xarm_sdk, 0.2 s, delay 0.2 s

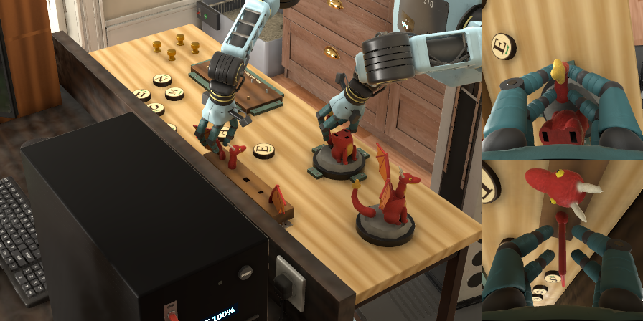R 583 -124 834, 9 -15 -98, 86 50 0, 21, tips 19 -19 131, 19 19 131, -19 20 131, -19 -19 131. L 297 -68 831, 25 -37 -90, -96 -1 -27, 7, tips 18 11 130, 19 -12 130, -19 -14 131, -19 14 130. Base. Camera 1100 1446 1931, -29 -77 -57, -94 35 -1
right.set_servo_cartesian([582.9, -123.8, 833.6, -179.8, 10.2, 120.3])
right.set_gripper_position(162)
right.move_thumb(18.6, -18.5, 131.1)
right.move_index(18.6, 18.9, 130.9)
right.move_middle(-18.6, 19.7, 130.9)
right.move_ring(-18.6, -19.0, 130.8)
left.set_servo_cartesian([297.4, -67.7, 831.3, -163.5, -21.0, -95.7])
left.set_gripper_position(57)
left.move_thumb(18.3, 11.4, 129.7)
left.move_index(18.6, -12.2, 130.5)
left.move_middle(-18.6, -14.4, 130.6)
left.move_ring(-18.6, 13.7, 130.4)
base.move(0.0, 0.0, 0.0)

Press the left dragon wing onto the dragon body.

right.set_servo_cartesian([582.2, -122.7, 818.8, -180.0, 10.2, 120.4])
right.set_gripper_position(65)
right.move_thumb(18.6, -11.0, 131.1)
right.move_index(18.6, 12.8, 130.9)
right.move_middle(-18.6, 14.7, 130.8)
right.move_ring(-18.6, -14.0, 130.7)
left.set_servo_cartesian([297.2, -66.9, 823.8, -163.5, -21.0, -95.7])
left.set_gripper_position(0)
left.move_thumb(18.5, -20.6, 108.6)
left.move_index(18.6, 33.7, 84.5)
left.move_middle(-18.6, 32.8, 87.0)
left.move_ring(-18.6, -33.7, 87.1)
